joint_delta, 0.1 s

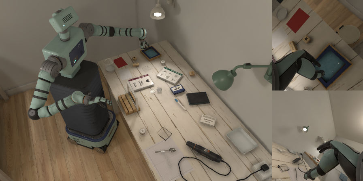R joints -4 58 -6 138 0 -47 86, 460 -295 272, 76 13 -64, 65 -6 76, 73, tips 13 -3 104, 18 82 105, 3 82 106. L joints 15 56 2 88 84 -113 -92, 436 561 103, 47 58 -67, 42 52 74, 5, tips 13 -26 104, 13 -52 105, 5 -37 63. Torso joints 270. Base. Camera 1047 -1110 1462, -28 61 -74, 93 36 -6

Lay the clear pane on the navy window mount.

R500500500500500500500501t499500501i500500500m500500500 L500500500499500500500530t500522502i501477502m498487528 B500500500
